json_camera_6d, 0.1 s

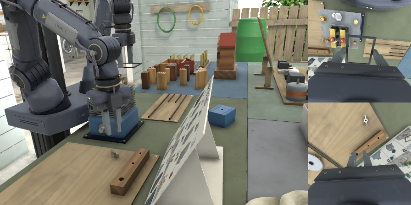R -117 76 717, 5 94 34, 82 -23 52, 20. L -117 -165 1035, 5 94 34, 33 -34 88, 84. Base. Camera 462, -5 -94 -34
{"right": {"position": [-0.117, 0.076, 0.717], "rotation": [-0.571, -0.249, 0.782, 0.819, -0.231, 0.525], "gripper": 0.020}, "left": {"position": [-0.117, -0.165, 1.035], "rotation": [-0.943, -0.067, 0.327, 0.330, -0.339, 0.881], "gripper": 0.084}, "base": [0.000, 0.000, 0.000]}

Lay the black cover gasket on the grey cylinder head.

{"right": {"position": [-0.117, 0.076, 0.717], "rotation": [-0.571, -0.249, 0.782, 0.819, -0.231, 0.525], "gripper": 0.020}, "left": {"position": [-0.150, -0.164, 0.991], "rotation": [-0.942, -0.069, 0.328, 0.331, -0.335, 0.882], "gripper": 0.074}, "base": [0.000, 0.000, 0.000]}
